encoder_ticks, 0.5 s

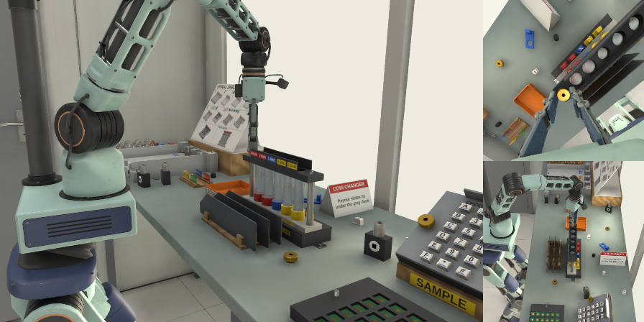R joints 49 31 75 106 -32 69 -118, 459 64 203, 0 0 -100, -43 -90 0, 31. Torso joints 355. Base. Camera -27 -887 383, 42 88 -21, 90 -43 0
2605,2397,2901,3258,1687,2827,708,31,355,0,0,2048

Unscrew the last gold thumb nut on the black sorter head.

2613,2380,2910,3242,1706,2847,716,35,355,0,0,2048
